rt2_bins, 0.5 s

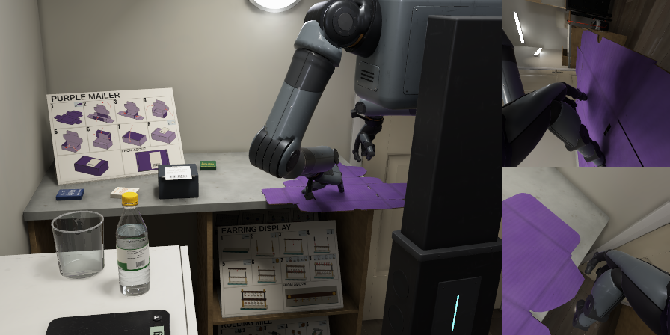R 623 -191 884, -40 4 -92, 91 -9 -40, 33, tips 17 12 111, 27 80 112, 6 44 75, -13 40 67. L 434 48 867, 72 -10 -69, 5 99 -9, 71, tips 15 13 122, 29 -105 124, 6 -44 75, -13 -40 67. Base. Camera -966 691 1457, 91 -26 -33, -27 -96 2

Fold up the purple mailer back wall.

0 134 130 109 126 128 128 166 128 128 128 128 128 128 128 128 128 128 128 128 128 128 129 128 128 128 70 129 128 128 128 128 128 128 128 128 128 128 128 128 128 128
